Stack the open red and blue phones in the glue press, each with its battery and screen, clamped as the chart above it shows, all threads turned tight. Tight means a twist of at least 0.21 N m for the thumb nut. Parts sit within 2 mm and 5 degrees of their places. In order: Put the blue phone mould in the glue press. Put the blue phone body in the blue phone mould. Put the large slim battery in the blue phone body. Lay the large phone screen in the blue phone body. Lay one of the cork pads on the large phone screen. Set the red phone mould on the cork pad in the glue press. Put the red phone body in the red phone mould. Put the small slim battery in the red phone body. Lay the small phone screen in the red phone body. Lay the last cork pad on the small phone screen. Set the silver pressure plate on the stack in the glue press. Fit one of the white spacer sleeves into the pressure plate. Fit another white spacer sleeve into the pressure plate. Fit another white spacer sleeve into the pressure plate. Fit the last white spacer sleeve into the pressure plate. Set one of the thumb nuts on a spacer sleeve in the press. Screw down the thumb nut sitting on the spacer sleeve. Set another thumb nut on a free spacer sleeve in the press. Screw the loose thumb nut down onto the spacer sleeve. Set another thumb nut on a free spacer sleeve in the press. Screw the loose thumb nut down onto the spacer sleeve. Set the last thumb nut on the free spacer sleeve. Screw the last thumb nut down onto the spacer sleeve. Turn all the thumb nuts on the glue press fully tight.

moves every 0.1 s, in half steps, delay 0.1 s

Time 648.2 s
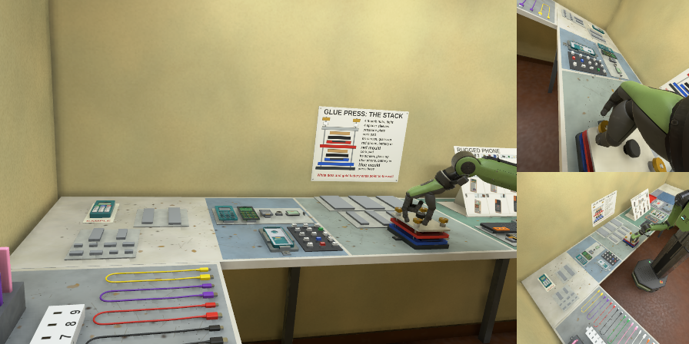C513 R633598536497600499410498543019t513522624i515569625m506544574r490540566e729555511

R543500547506504499500t503502500
R494504566507506497500t501500500
R451504552t499499500i499486499
R437498502497500499500t499499500
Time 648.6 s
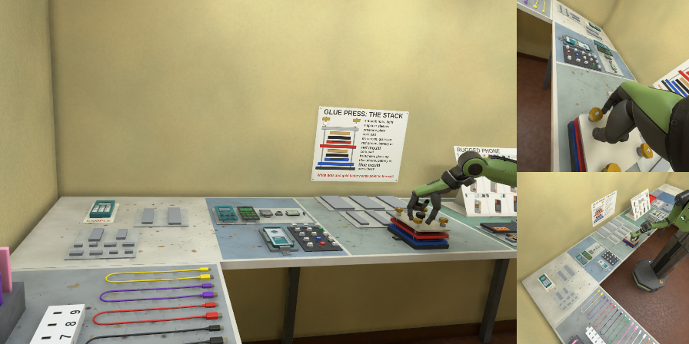C513 R633598546498600503411497545018t516524624i515570625m506544574r490540566e728554519

R457496453494496501500i499499500
R510496439493496503500
R550496449495498502500t516507502
R536498493500500500500t510507500i500501500
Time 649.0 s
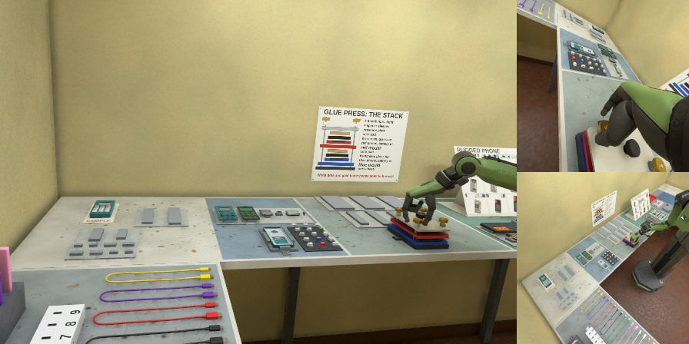C513 R633598536497600499409498542019t513522624i515569625m506544574r490540566e728555511

R501500532504504500500t502502500
R490502537504504498500
R496502520t499499500i500498500
Rt499499500
